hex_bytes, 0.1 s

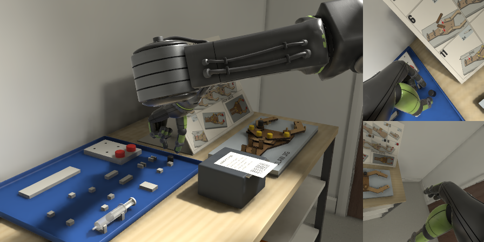R 532 88 1046, 0 100 0, -29 0 96, 96, tips 15 -12 123, 21 106 124, 4 106 125, -13 107 122, -28 104 102. L -24 400 950, 1 100 0, 74 -1 -67, 13, tips 15 -27 124, 15 -67 125, 6 -44 74, -10 -40 66, -21 -39 59. Base. Camera 450, 0 33 94, 100 0 0

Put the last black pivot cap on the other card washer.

8008008008008008000008008008008008008008008008008008008008008008007FE7F882F7FF8007F1DCC800800800800800800800800800800800800800800800800800800
